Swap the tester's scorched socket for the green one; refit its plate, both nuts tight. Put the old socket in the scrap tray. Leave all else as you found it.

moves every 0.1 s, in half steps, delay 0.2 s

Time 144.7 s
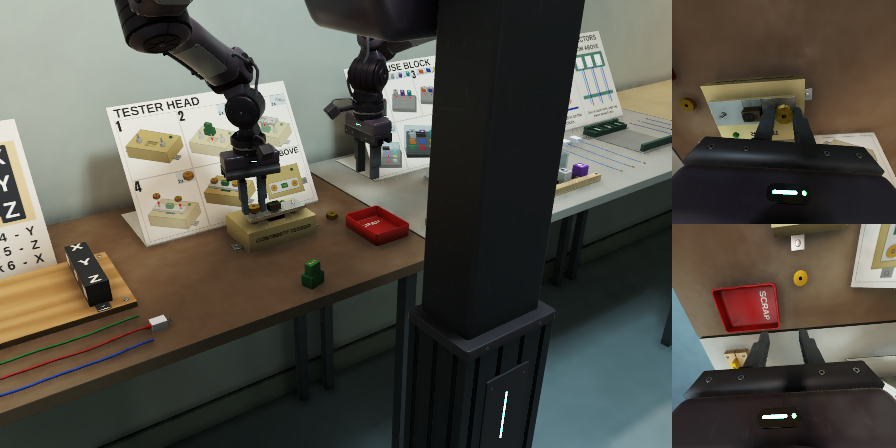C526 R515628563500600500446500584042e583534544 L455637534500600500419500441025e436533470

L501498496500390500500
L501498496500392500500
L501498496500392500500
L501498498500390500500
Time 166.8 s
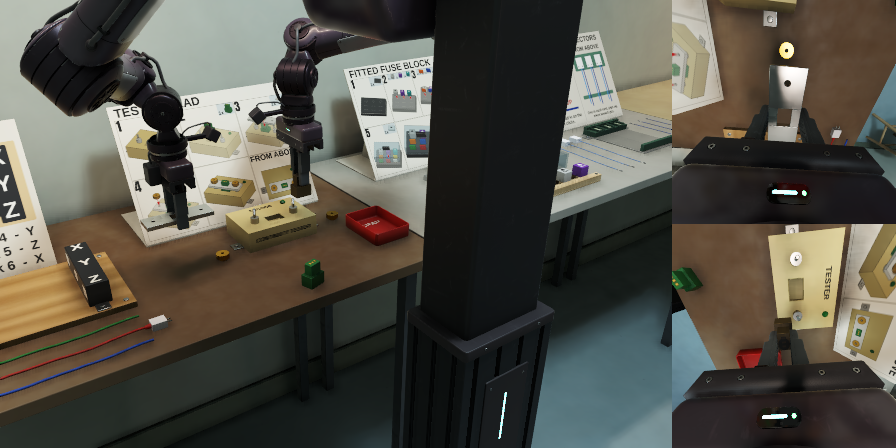C526 R486624543500600500445500584016e558541539 L424628504500600500555500416041e421541431

R602500505
R602502505
R597506506
R580528504
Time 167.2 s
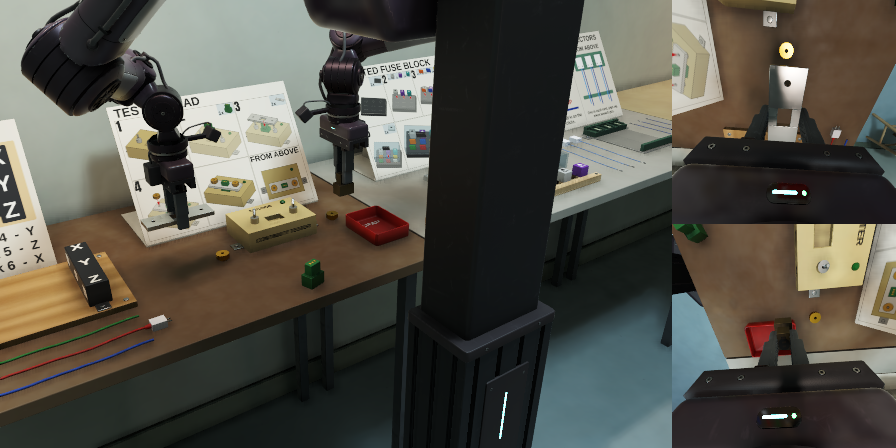C526 R508625544500600500445500584016e580539540 L424628504500600500555500416041e421541431

R556550502
R529552501
R508542500
R501524498
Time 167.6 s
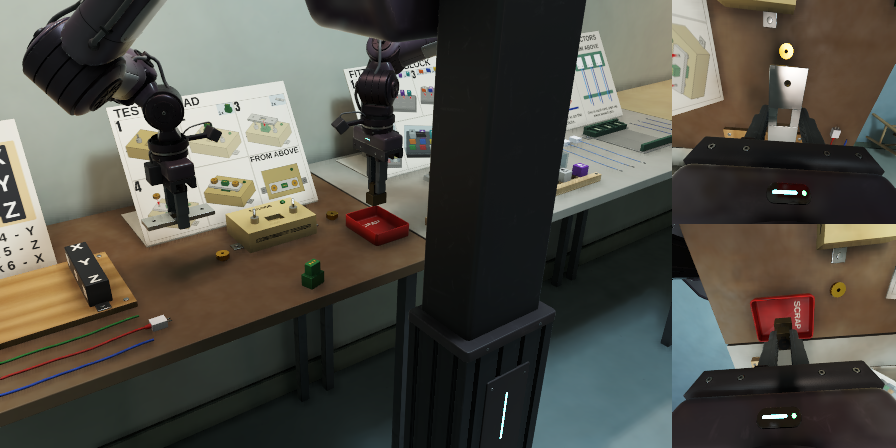C526 R520633545501600500445500584016e590538538 L425628504500600500555500416041e421541431

hold
hold
hold
hold
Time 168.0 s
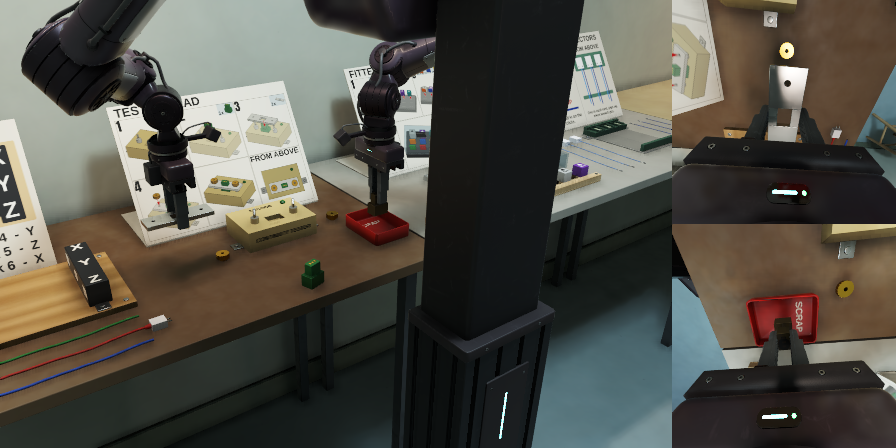C526 R520637545501600500445500584016e590539537 L424628504500600500555500416041e421541431

R500498498 L501498498
R497498497
hold
hold
hold
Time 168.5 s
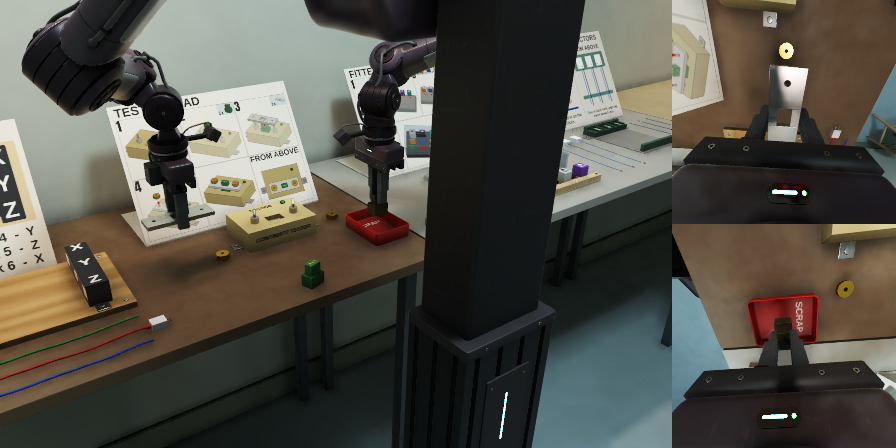C526 R520637545501600500445500584016e590539537 L424628504500600500555500416041e421541431

R500514498e490500502
R497530497
R497536497
R500538498
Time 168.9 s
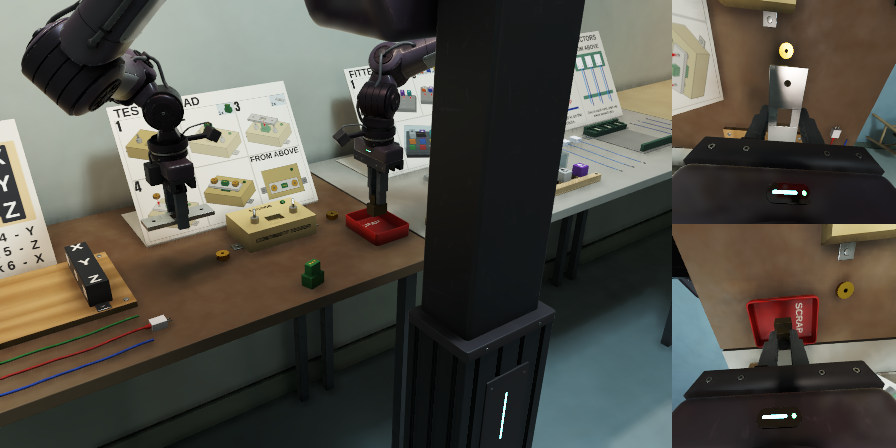C526 R520639545501600500445500584016e588540537 L424628503500600500555500416041e422541431

R501530498
R504518499
R502506500
R500500498
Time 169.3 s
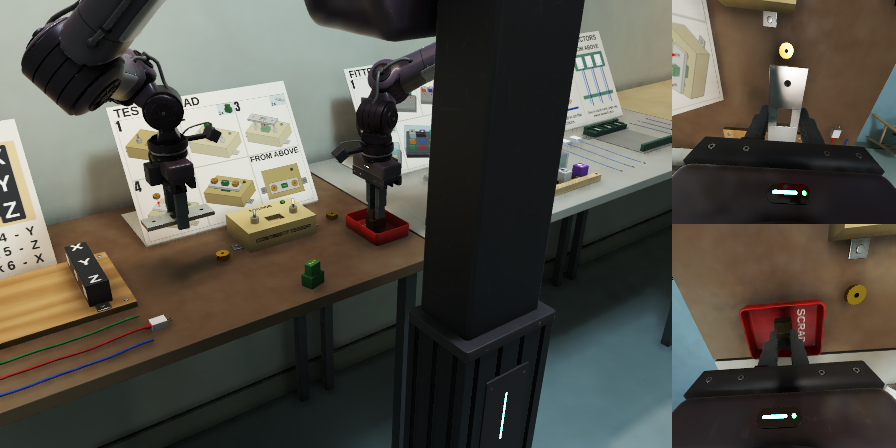C526 R519646545501600500445500584016e586542536 L424628504500600500555500416041e422541431

hold
hold
R501500498500500502524
hold
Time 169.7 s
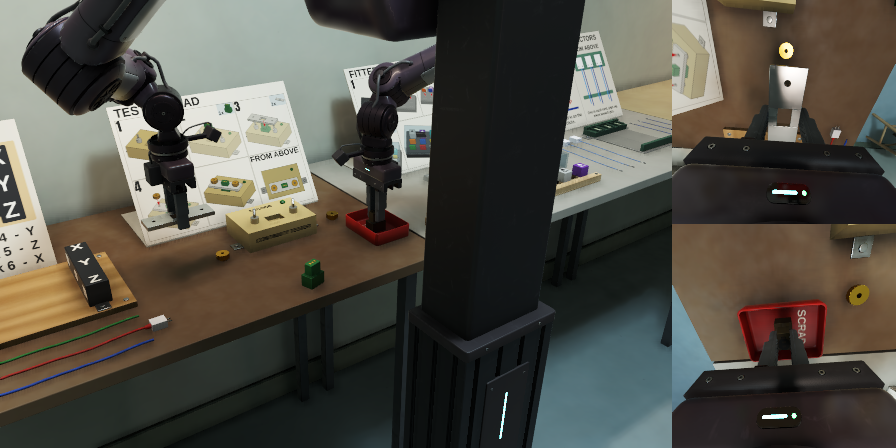C526 R519647545501600500445500584016e586542536 L424628503500600500555500416041e422541431

hold
hold
hold
hold
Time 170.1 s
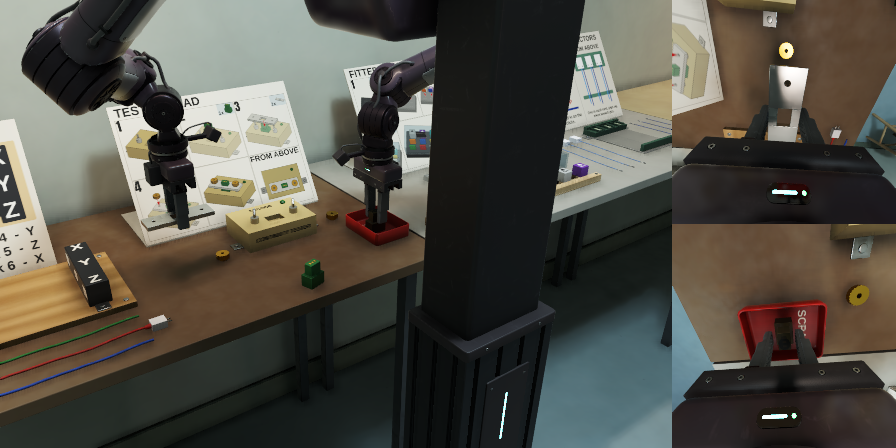C526 R519647545500600500445500584040e587542536 L424628504500600500555500416041e422541431

R500494500
R500476498
R498458492500504500500
R484456469500522500500
R466462440500540498500
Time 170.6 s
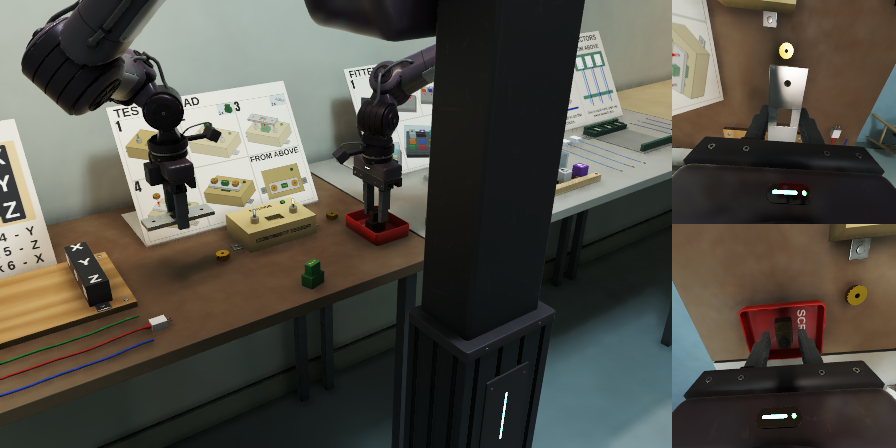C526 R519644545500600500445500584040e588541536 L424628504500600500555500416041e422541431

R453478419500552498500
R446492411500558500500
R445500405500562500500
R445502407500562500500
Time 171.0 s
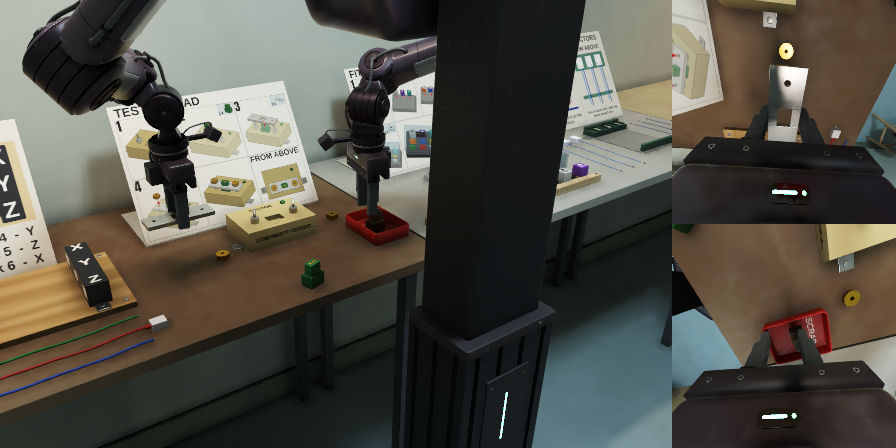C526 R511637531500600500475500597040e583547530 L424628504500600500555500416041e422541431

R445502407500562500500
R445500407500562500500
R445500407500562500500e453532438
R449500412500558500500
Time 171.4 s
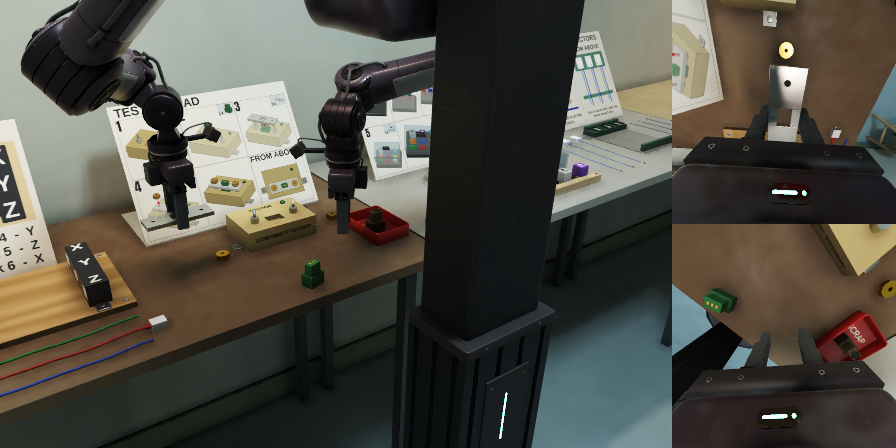C526 R499638510500600500522500598040e573557516 L424628503500600500555500416041e422541431

R459498430500546500500
R475498451500534500500
R490500476500518502500
R498500492
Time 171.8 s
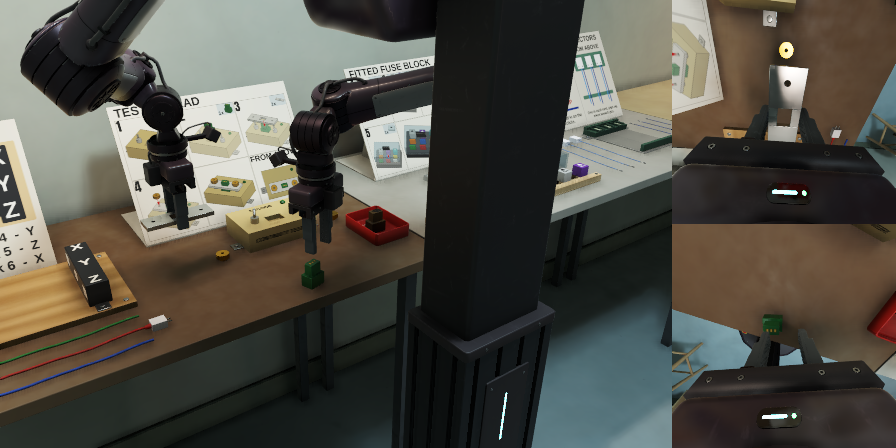C526 R488638493501600500558500582040e566561505 L424628503500600500555500416041e422541431

hold
hold
hold
hold
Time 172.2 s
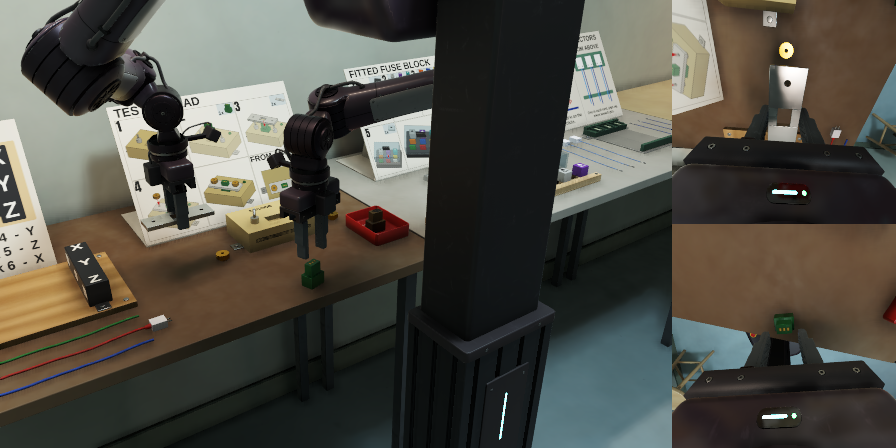C526 R487638491500600500562500579040e567561505 L424628504500600500555500416041e422541431

hold
hold
hold
hold
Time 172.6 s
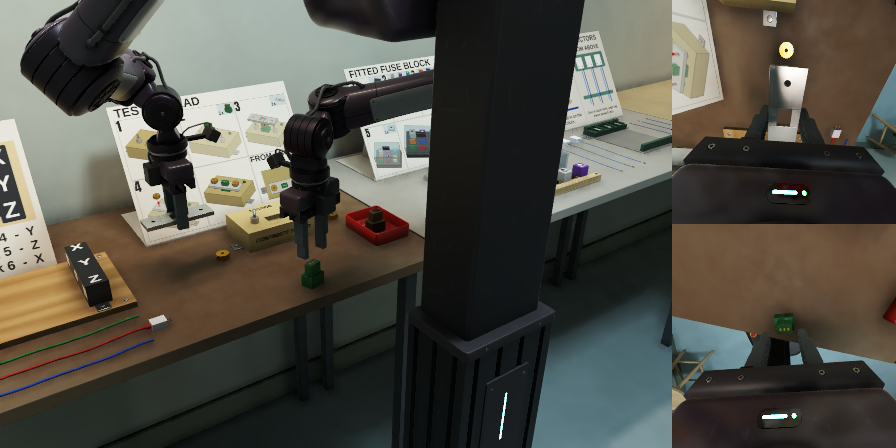C526 R487638491500600500561500579040e567561505 L424628503500600500555500416041e422541431

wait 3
R502512501
R502524501
R502530501
R502534501
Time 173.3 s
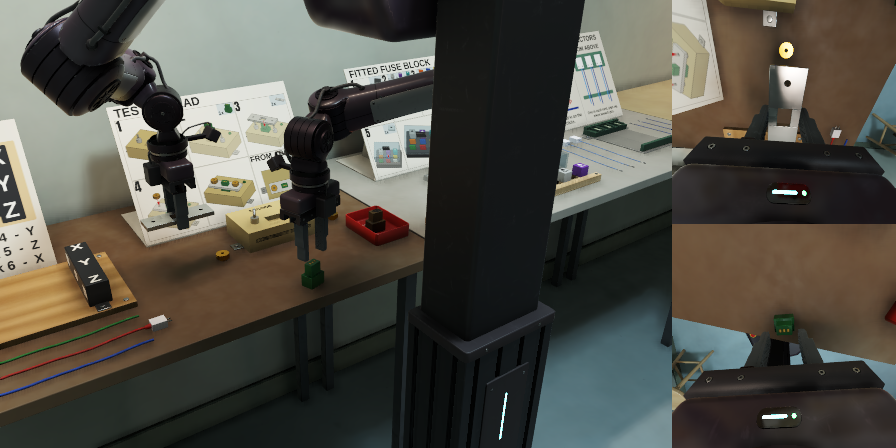C526 R487641491500600500561500579040e566561506 L424628503500600500555500416041e422541431

R502532500500500500500
R502524500
R501512498
hold
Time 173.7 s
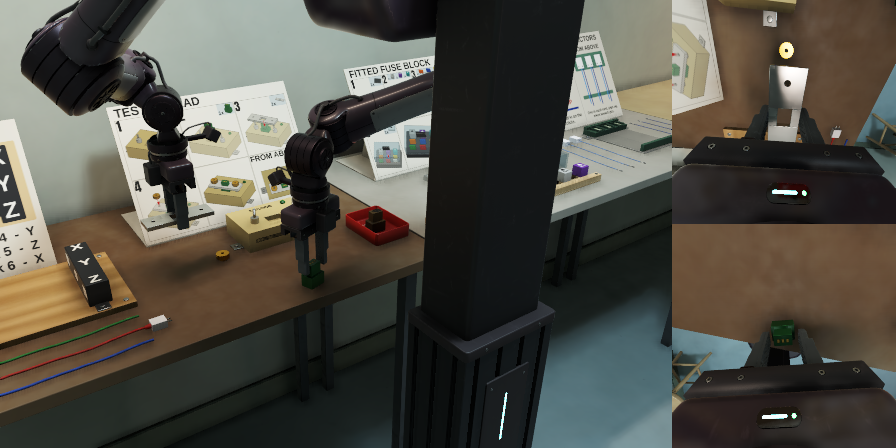C526 R487648492500600500561500579040e564560508 L424628503500600500555500416041e422541431

hold
hold
R504498499500500500475
hold
R502500500
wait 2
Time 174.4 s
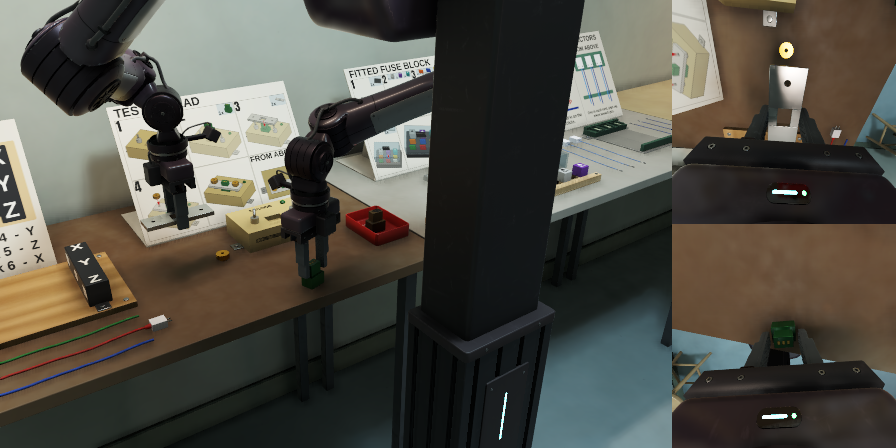C526 R487648491500600500561500579040e564560509 L424628503500600500555500416041e422541431

hold
hold
hold
R502494500
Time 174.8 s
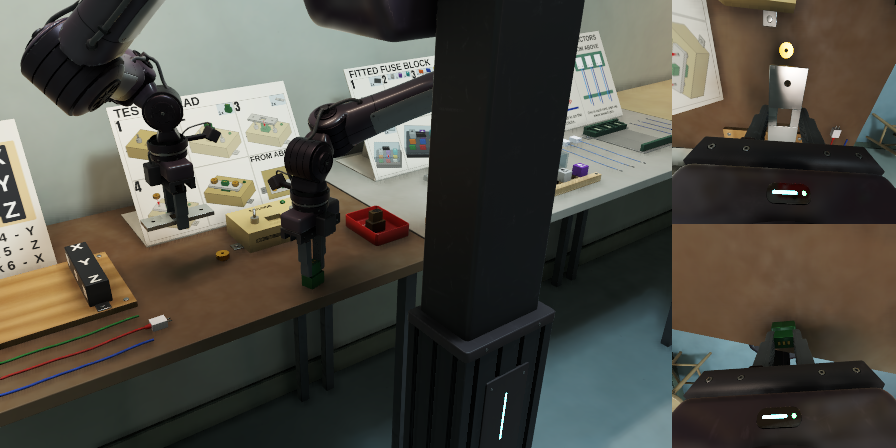C526 R487648491500600500561500579025e564560508 L424628503500600500555500416041e422541431

R502478500
R504456499
R504434501
R498422509500502500500e498512459
R485438539500508500500
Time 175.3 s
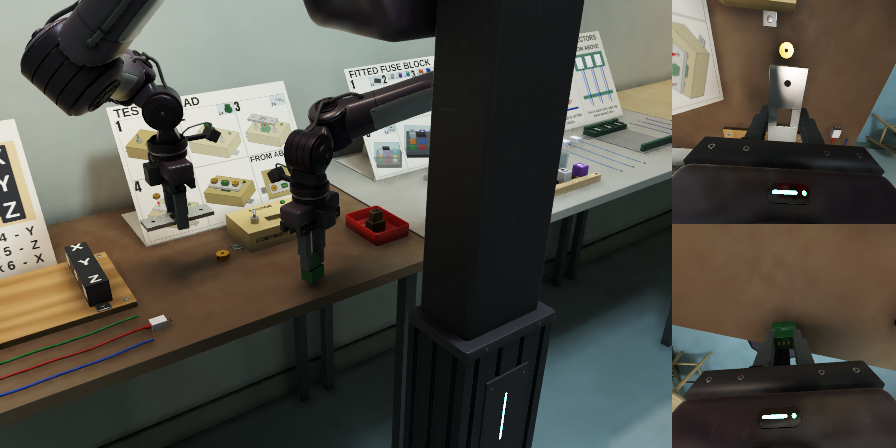C526 R487641492500600500561500579025e567561505 L424628503500600500555500416041e422541431

R471464571502514500500
R463484590500518498500
R459494599500518500500
R459498599500518500500
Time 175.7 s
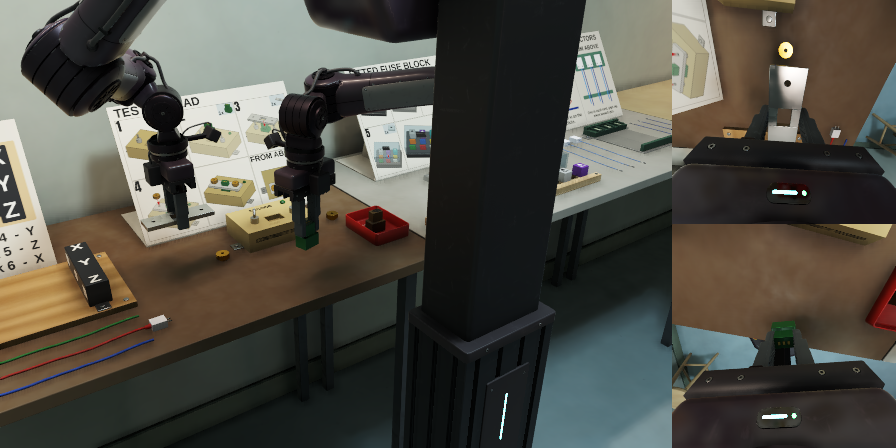C526 R482630502500600500567500574025e560562501 L424628503500600500555500416041e421541431

R461498599502520500500e450474554
R461496597502520501500
R461498597502518501500
R467504581500516502500
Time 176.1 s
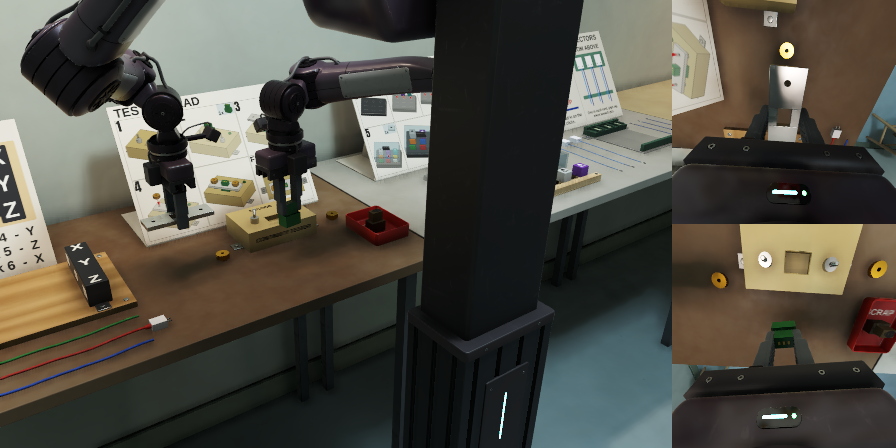C526 R473630524501600500577499563025e549557511 L424628504500600500555500416041e421541431

R474510560500512502500
R488520534
R499526513
R504518501
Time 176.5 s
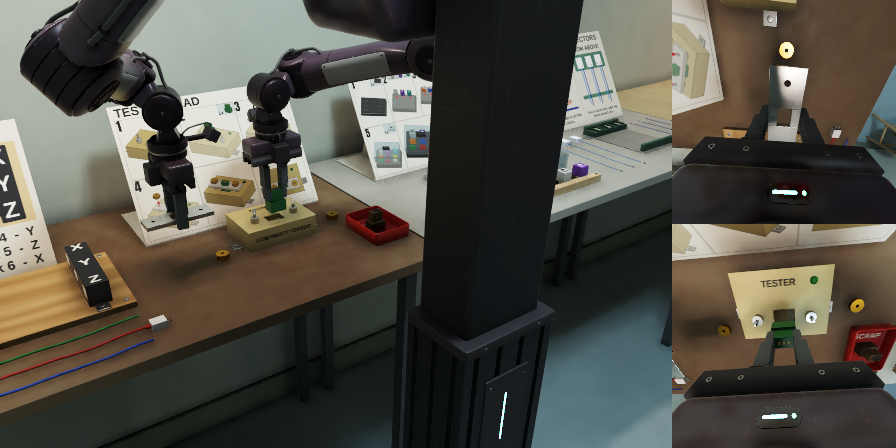C526 R465632540501600500584500555025e541551518 L424629504500600500555500416041e421541431

hold
R504498499500502500500
hold
hold
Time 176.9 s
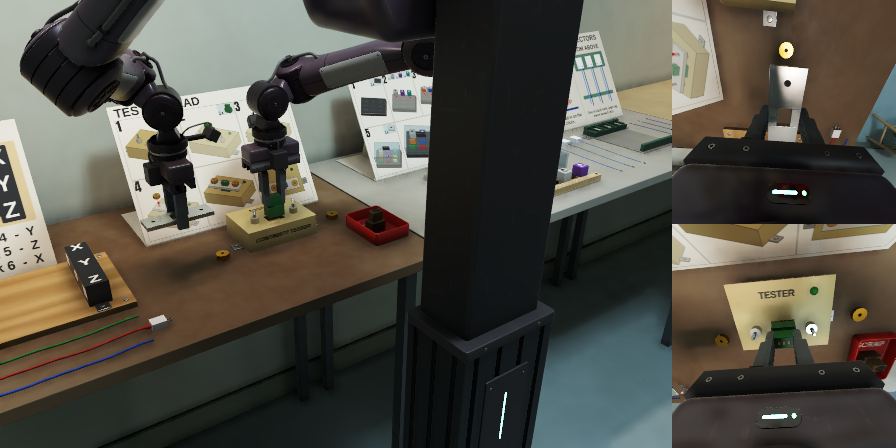C526 R465635541500600500584500555025e541550519 L424628503500600500555500416041e421541431

hold
R503498497
hold
hold
hold
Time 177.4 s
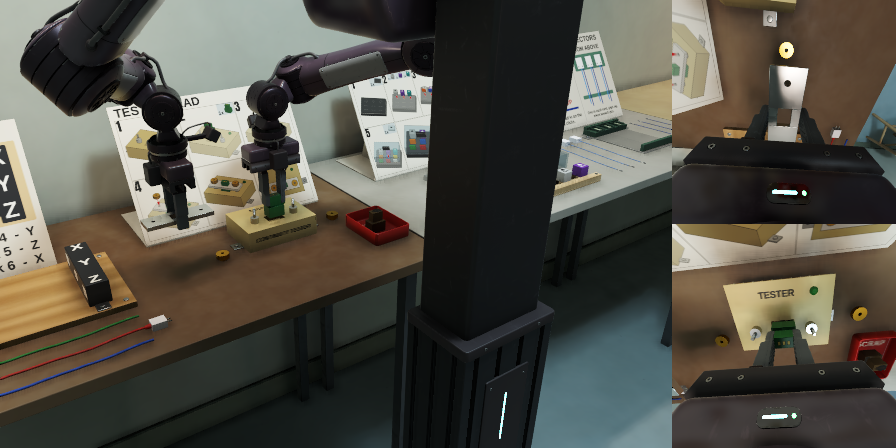C526 R465635541500600500584500554025e541550518 L424628503500600500555500416041e421541431

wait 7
R503498497
R503502497
R503506497
R503508497
R502508500500498502500
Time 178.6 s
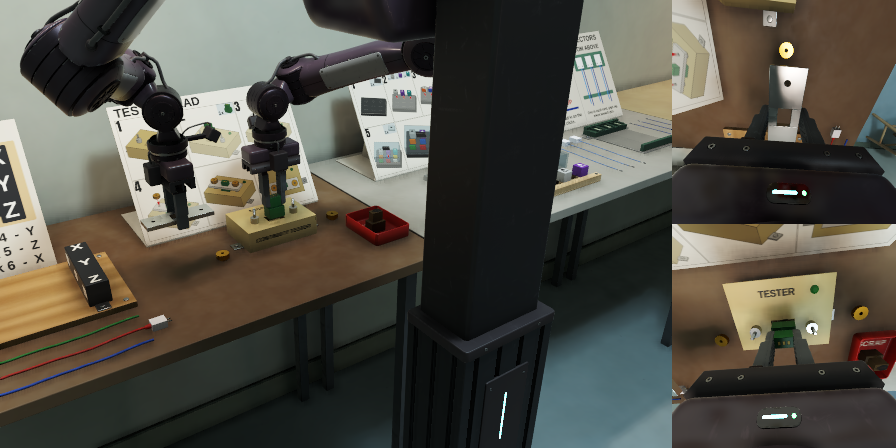C526 R465636541501600500584500554025e541550518 L424628503500600500555500416041e421541431

R502508500
R504508499500500500500
R504506499
R504506499
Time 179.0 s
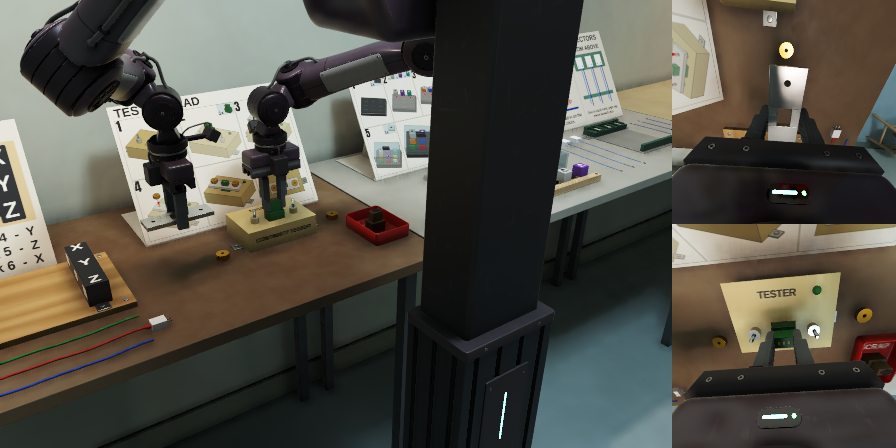C526 R465639541500600500584500555025e541550519 L424628503500600500555500416041e421541431

R504506499
R504504499
hold
hold
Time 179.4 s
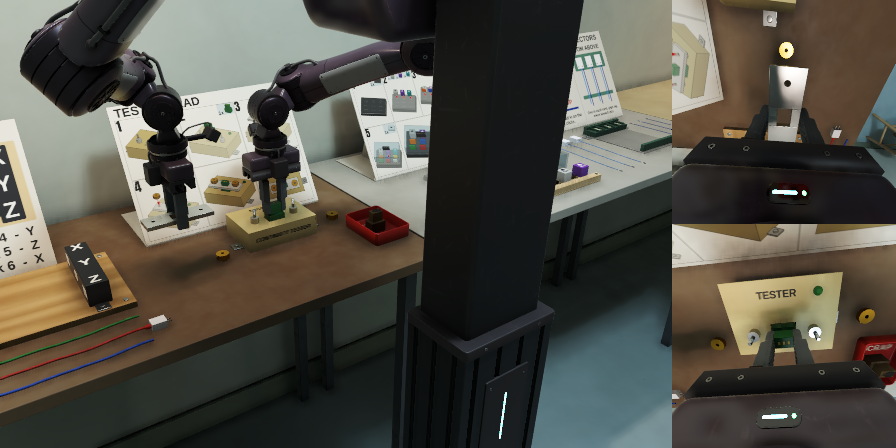C526 R465640541500600500584500555025e540550519 L424628503500600500555500416041e421541431

hold
R502498500
hold
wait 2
R504498499500500500513
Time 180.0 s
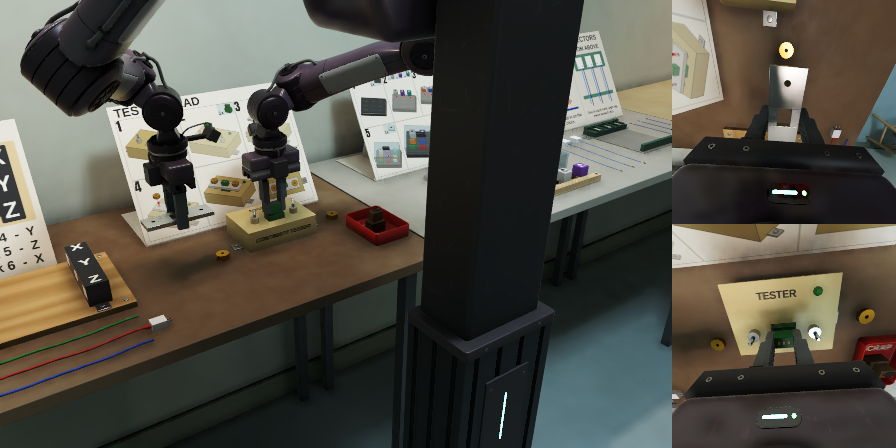C526 R465640541500600500584500555025e540550519 L424628504500600500555500416041e421541431

hold
hold
hold
hold
R503486497
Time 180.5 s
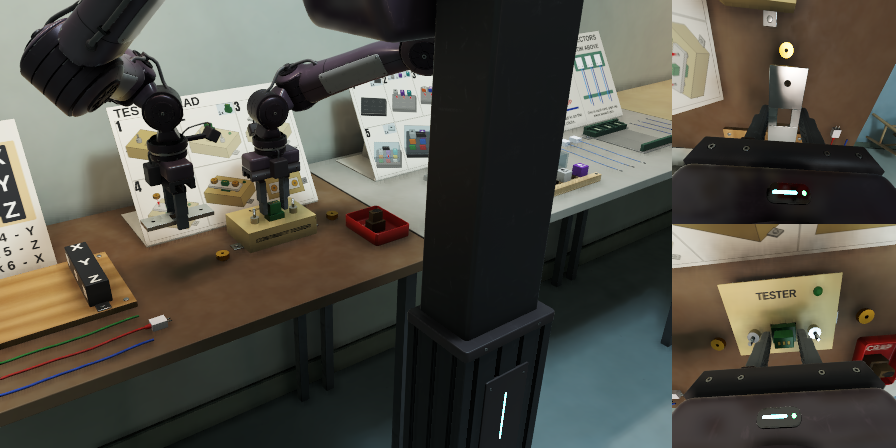C526 R465640541500600500584500555038e540550519 L424628503500600500555500416041e421541431

R503468497
R517456504500488502500 L512498507
R535450514500472500500 L525498518501500498500
R560464524500450500500 L544500536
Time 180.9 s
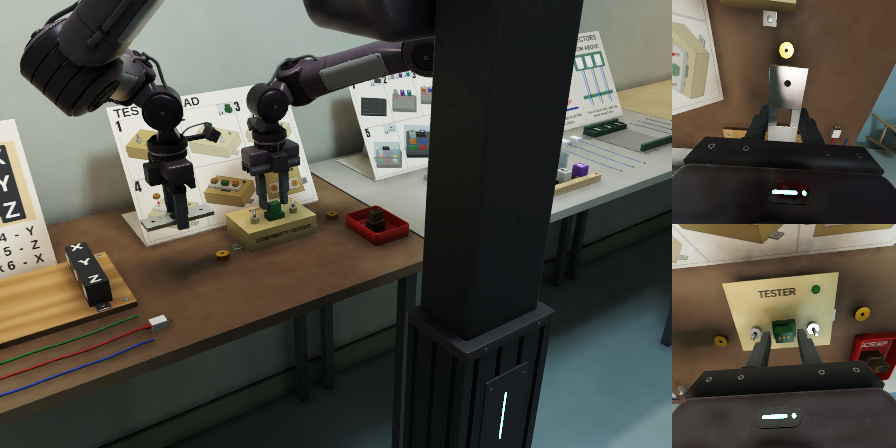C526 R466634541500600500582500558038e543551519 L425629504500600500555500416041e422542431

R581482535500430500500 L561502553501500498500
R597496541500418498500 L572502562503500497500
R599498541500414498500 L574500564503500495500
R597496539500416500500 L574502562503500495500
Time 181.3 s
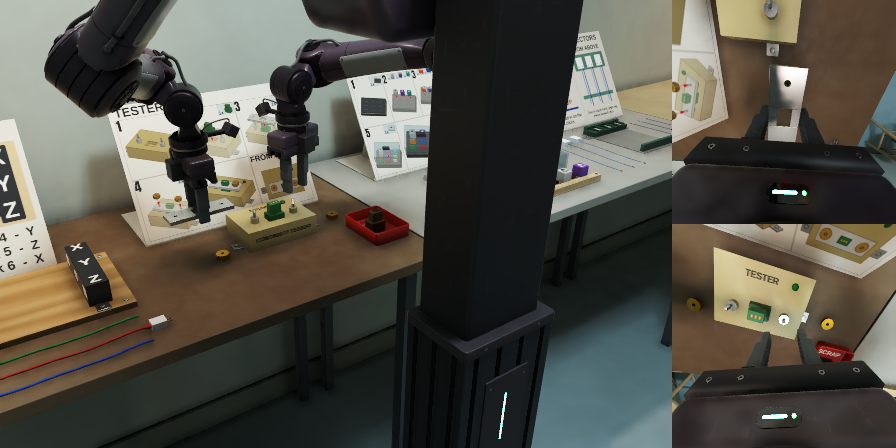C526 R482629548500600500545500589038e555551525 L436629515503600502555500416041e427544441

R595496540500416500500 L572500562505500495500
R594498538500416498500 L574502562
R592496536500418498500 L572502562503500497500
R576496532500432500500 L566504555503500495500
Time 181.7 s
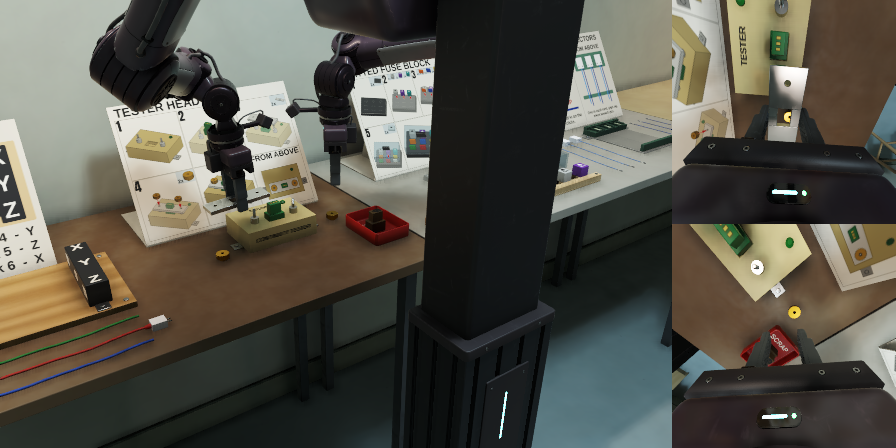C526 R503629557500600500482500598038e573547533 L452630529506600504555500416041e436546454

R555498523500450500500 L556504548505500495500
R529498509500472500500 L537512532
R509496502500490500500 L516520513
L502518501
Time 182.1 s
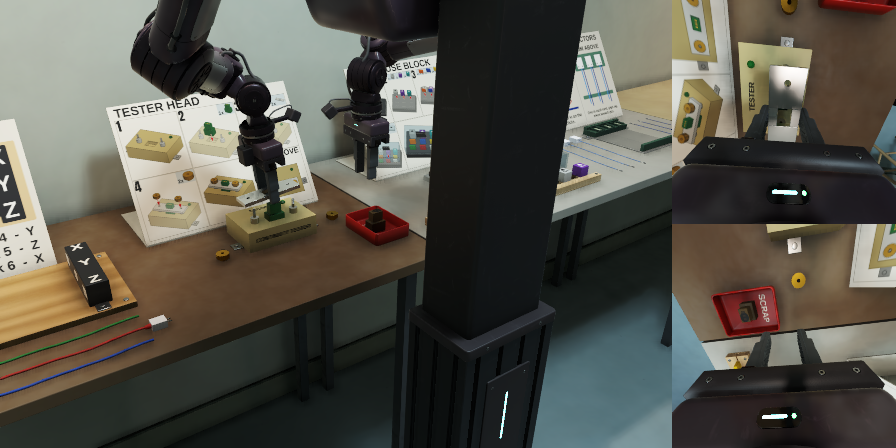C526 R515628563500600500446500584038e583542536 L465632540509599505555500416041e444545463

hold
hold
L501496496
hold
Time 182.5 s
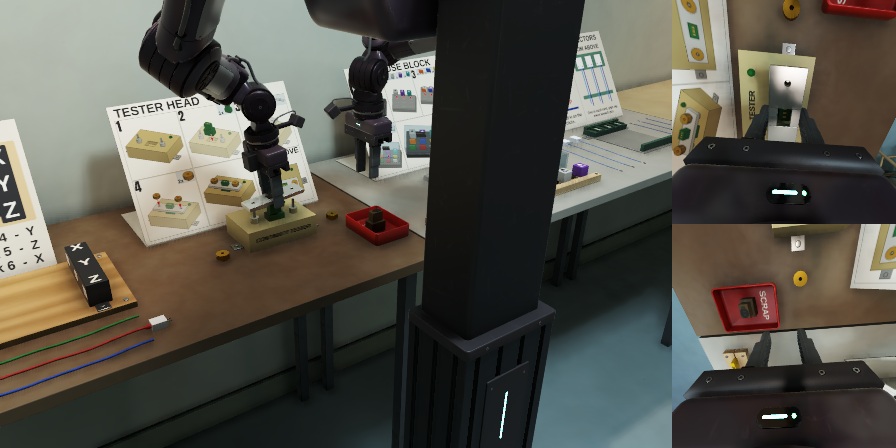C526 R515628563500600500445500583038e583542537 L465635541509599506555500416041e445545464

hold
hold
hold
R497498495
hold
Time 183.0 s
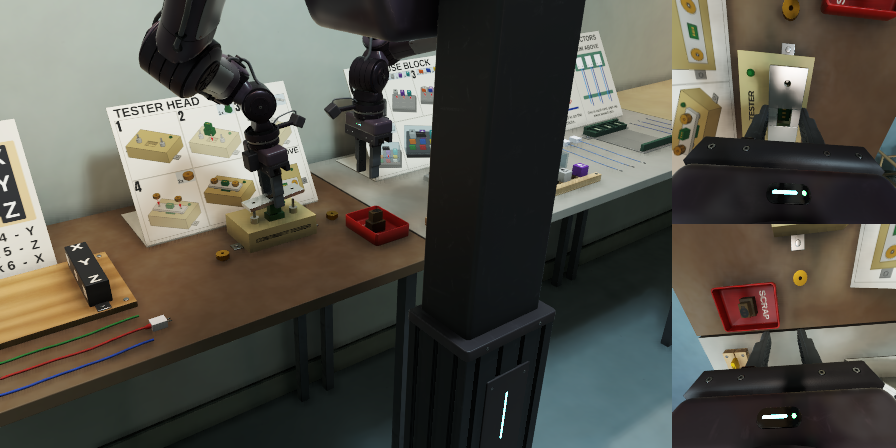C526 R515628563500600500445500584038e583542537 L465635541509599506555500416041e445545464

hold
R500498498
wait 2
L499502496
L499506496
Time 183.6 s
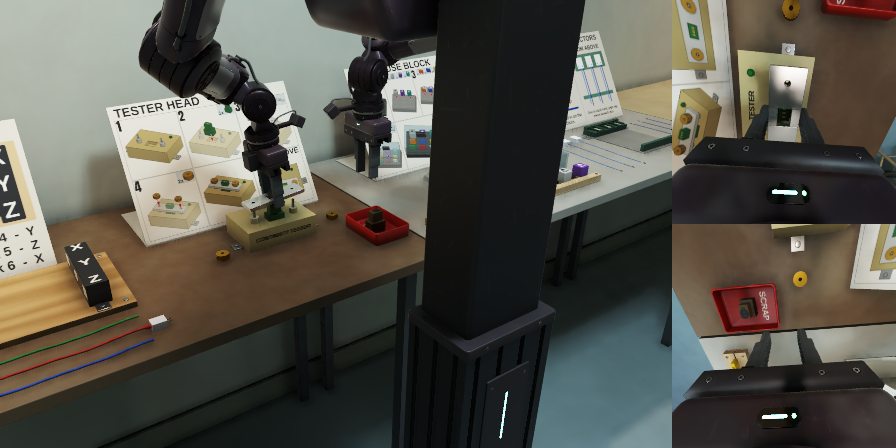C526 R515628563500600500445500584038e583542537 L465635541509599506555500416041e445545464

L499506496
L499504496
L499502496
L499500494
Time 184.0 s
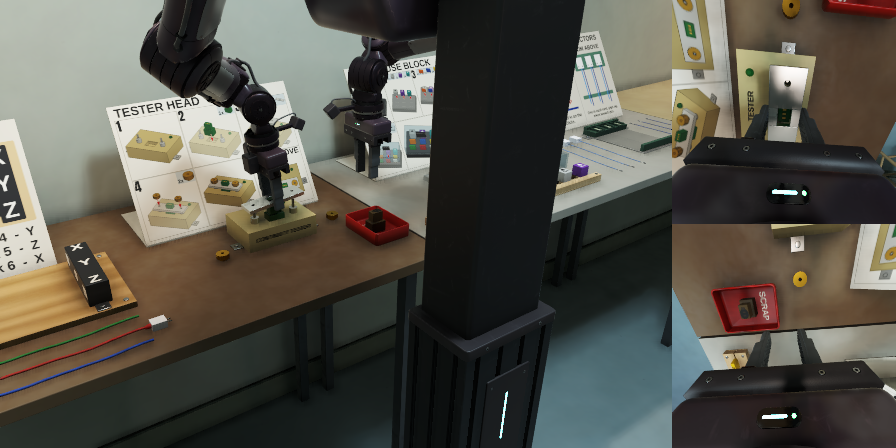C526 R515628563500600500445500584038e583542537 L465637541509599506555500416041e445545464

L499500494
L499500496
L501500498499498502500
L504500499
